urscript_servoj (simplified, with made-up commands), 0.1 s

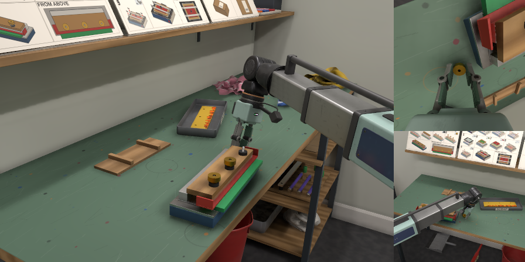R joints 37 95 128 128 16 -100 -18, 639 -368 27, 8 27 -96, 27 92 28, 27. Torso joints 495. Base. Camera 235 565 469, 47 -81 -36, -86 -51 3
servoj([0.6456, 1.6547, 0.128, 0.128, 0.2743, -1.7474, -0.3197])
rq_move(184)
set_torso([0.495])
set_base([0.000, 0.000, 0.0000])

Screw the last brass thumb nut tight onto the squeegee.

servoj([0.7037, 1.6373, 0.137, 0.137, 0.4583, -1.8219, -0.3384])
rq_move(199)
